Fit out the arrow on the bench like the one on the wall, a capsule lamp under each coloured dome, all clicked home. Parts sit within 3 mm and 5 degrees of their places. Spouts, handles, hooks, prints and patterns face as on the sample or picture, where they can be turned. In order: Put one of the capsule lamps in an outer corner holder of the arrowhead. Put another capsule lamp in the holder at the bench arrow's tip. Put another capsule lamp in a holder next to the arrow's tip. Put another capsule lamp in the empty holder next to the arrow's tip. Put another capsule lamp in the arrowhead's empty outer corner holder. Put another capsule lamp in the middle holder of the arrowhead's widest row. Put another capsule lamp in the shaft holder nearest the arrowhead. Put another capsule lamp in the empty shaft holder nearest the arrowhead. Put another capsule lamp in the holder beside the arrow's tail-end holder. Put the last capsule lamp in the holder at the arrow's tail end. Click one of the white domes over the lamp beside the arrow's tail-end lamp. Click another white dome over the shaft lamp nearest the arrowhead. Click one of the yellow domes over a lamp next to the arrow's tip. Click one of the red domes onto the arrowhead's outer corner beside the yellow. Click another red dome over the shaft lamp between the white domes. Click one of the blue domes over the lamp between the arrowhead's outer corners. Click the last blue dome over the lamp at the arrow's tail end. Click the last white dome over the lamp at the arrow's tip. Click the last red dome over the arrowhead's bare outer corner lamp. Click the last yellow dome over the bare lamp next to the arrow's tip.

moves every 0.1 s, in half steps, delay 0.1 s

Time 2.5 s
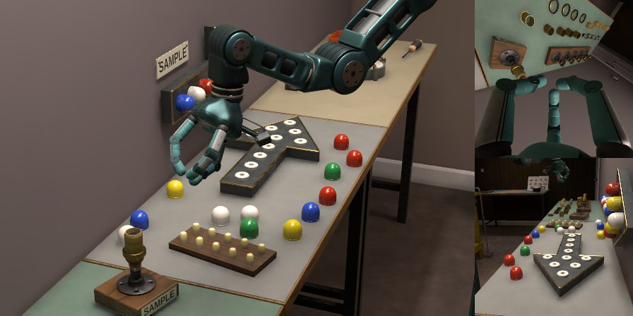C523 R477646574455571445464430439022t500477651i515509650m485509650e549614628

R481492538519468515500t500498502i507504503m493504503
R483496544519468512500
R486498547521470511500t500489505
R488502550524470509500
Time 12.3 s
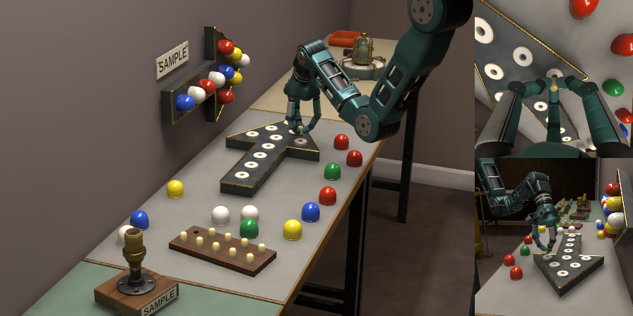C523 R542699760500600500525500403009t500487652i511506652m489506652e582669694

hold
R500508497
R502514496
R500518497
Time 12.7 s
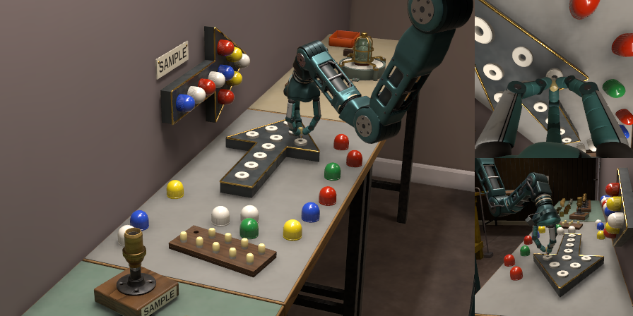C523 R542700759500600500525500403009t500487652i511506652m489506652e582669694

R500518500
R500520500
R501520499
R500522497
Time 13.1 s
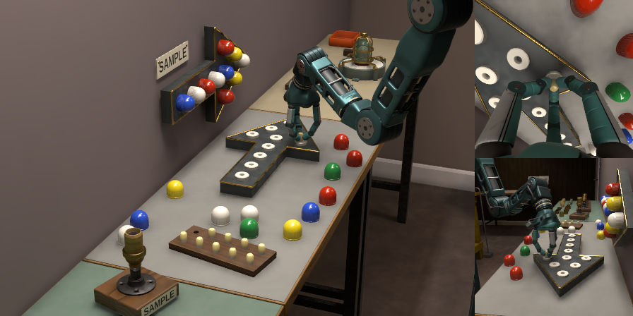C523 R542704759500600500525500403009t500487652i511506652m489506652e583669693

R502530496t500525485i469482475m531482475
R503538495t500528481i466480470m534481470
R503542495t500530479i463479466m536479466
R503542495
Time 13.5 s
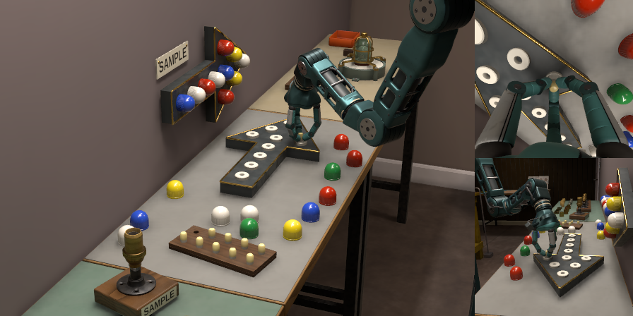C523 R542704759499600503525503403008t500488651i511506651m490506651e584670692

R503540495m536479467
Ri464479467
hold
R503538495t500523485i471483477m529483477
R500524497t500508496i489494494m511494494
R500510500t500499500i500500501m500500501
R500504500t500499500i501500500m499500500
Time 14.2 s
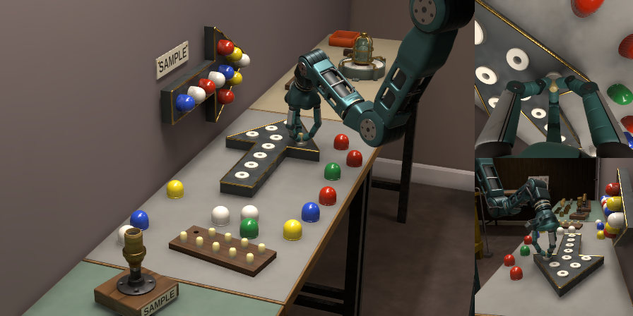C523 R542704759499600502525502403009t500487651i511506651m490506651e584670692

R500498500t500499500i501500500m499501500
R500486500t500498500i501501500m499501500
R499476499t500495500i505503500m495503500
R494470487500498500500t500489500i510506500m490506500
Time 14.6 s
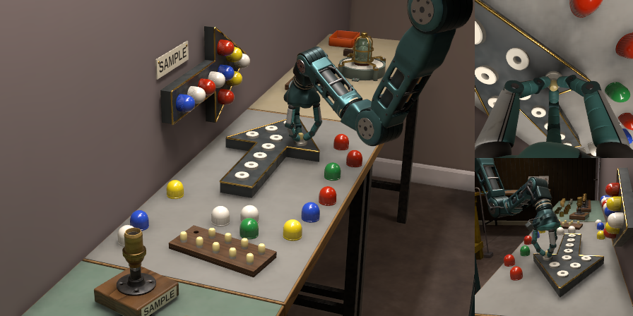C523 R542702759500600500525500403015t500484651i513508652m487507652e583669693

R488472471500494500500t500492501i509505500m492505500
R474484443500488500500i505503501
R462496418500486500500m498501501
R458502404500486500500
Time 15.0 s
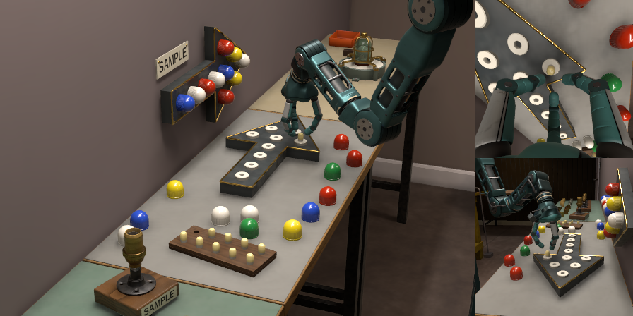C523 R538698750500600501531501405033t500475652i522513652m479512652e582671688

R455502398499484499500
R454502399499484499500
R454502399499484501500
R455502401499484501500
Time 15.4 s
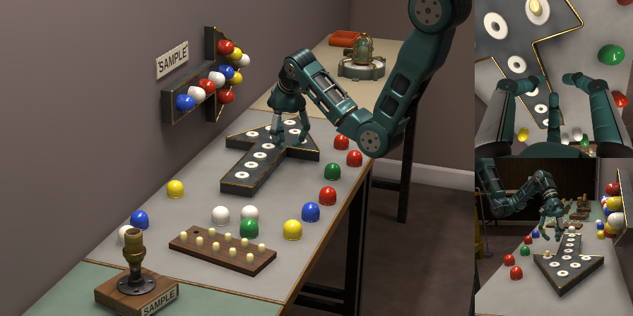C523 R529698731501600501540501408034t500475652i522513653m478513653e582673681

R455504398497484500500
R454504399500484500500
R454504399500484500500
R455502398497484500500
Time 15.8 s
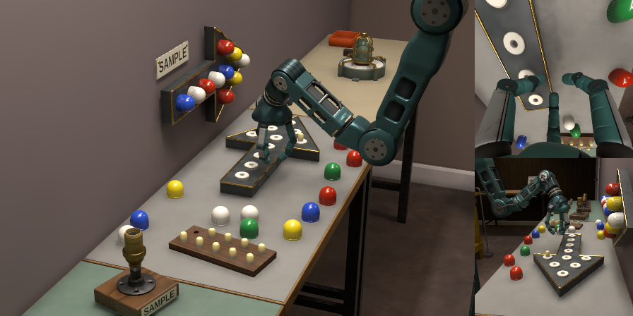C523 R518699707500600501552501415034t500475652i522513653m478512653e581674671

R454502399497484500500
R454504399499484501500
R455504398499484501500
R455504401500484500500
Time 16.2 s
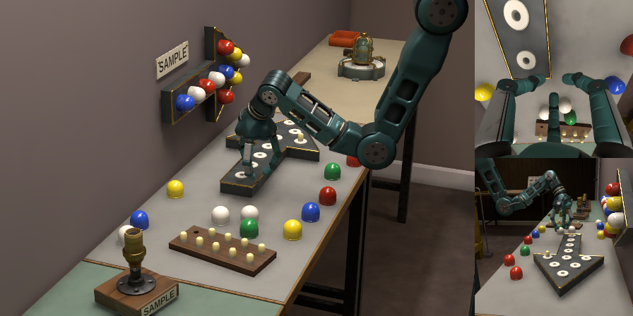C523 R509699687500600501561500421034t500475652i522513653m478512653e577673667

R455504401500484500500
R454504399499484501500
R454506399497484500500
R454506399497484500500
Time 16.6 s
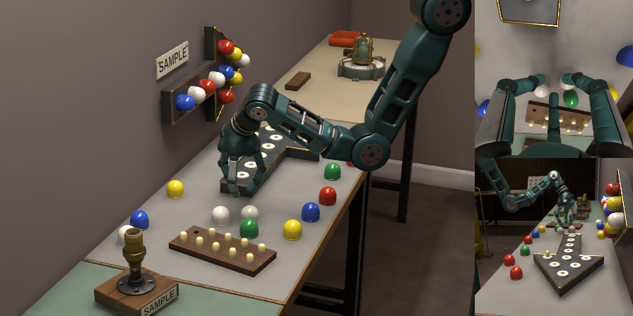C523 R497700663500600501571501430034t500475652i522513653m478512653e568669658

R456506402499486501500
R460508410499486501500
R465510421499488501500
R474510443499490501500
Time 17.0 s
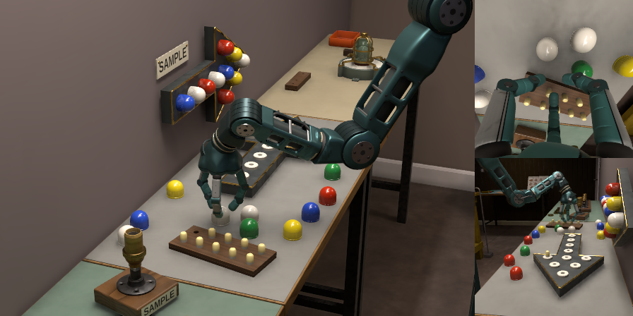C523 R489702645500600500578500437034t500475652i522513653m478512653e563665651

R482510462
R493508483500498500500
R498506494500498500500
hold
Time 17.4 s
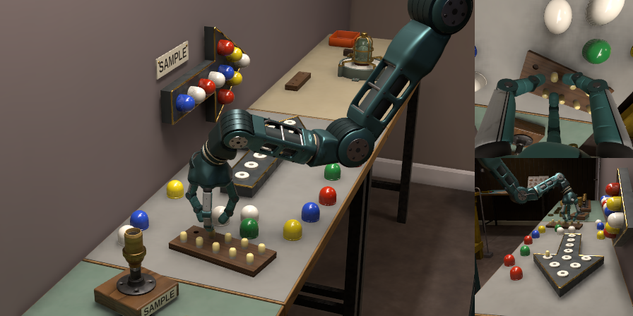C523 R485704636500600500580500440034t500475652i522513653m478512653e559662647

hold
hold
R500514503t500505500i495497500m505497500
R501528504
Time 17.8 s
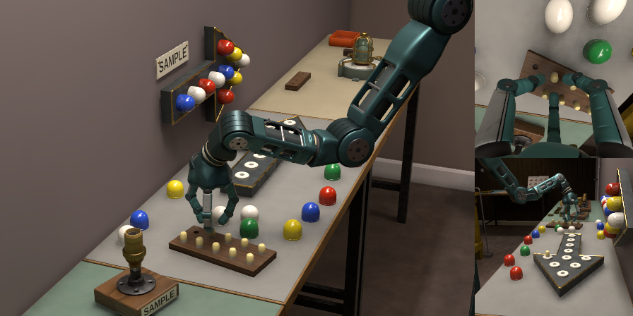C523 R485704635500600500581500441033t500475652i522512653m478512653e559662647

R500530503t500505500i495497500m505497500
R499520501t500505500i495497500m505497500
R500510500t500505500i495497500m505497500
Rt500505500i495497500m505497500
